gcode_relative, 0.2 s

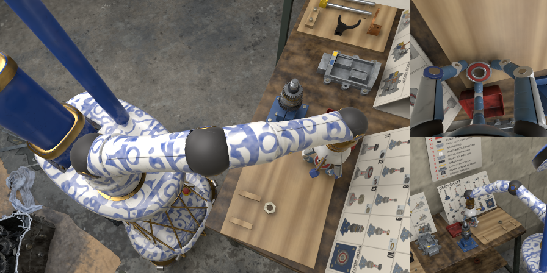R 542 358 28, -1 0 -100, -81 59 0, 51, tips 0 -32 147, 30 17 147, -28 16 147. Base. Camera 511 -13 919, -32 27 -91, 83 55 -13

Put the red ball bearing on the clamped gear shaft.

G91 G1 X0.0 Y0.0 Z0.0 A0.0 B0.0 C0.0 S31.7
M100 (thumb) 0.0 2.7 0.0
M100 (index) -3.5 -2.6 -0.5
M100 (middle) 4.4 -2.9 -0.8
